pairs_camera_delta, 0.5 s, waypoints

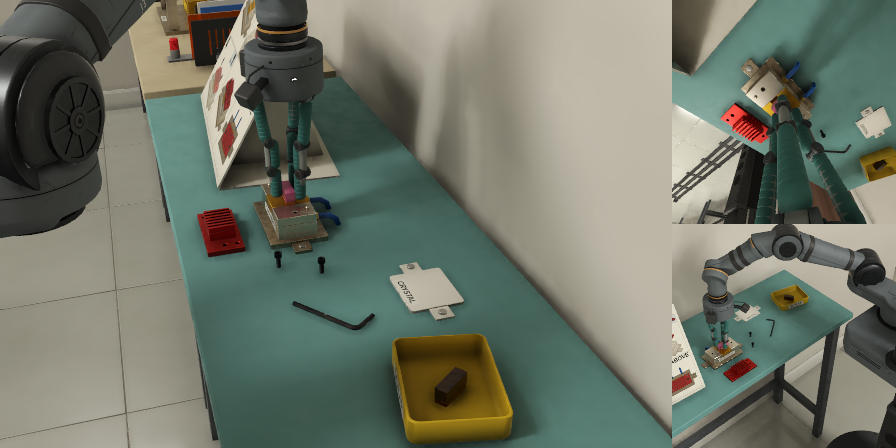R -63 -54 1101, 2 87 49, 96 -15 24, 23. Base. Camera 550, -2 -87 -49

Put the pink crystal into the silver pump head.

position x=+0 y=-6 z=-3 rotation rx=-0.2 ry=+0.1 rz=-0.1 grip=-5 | base forward=+0 left=+0 turn_left=+0.0
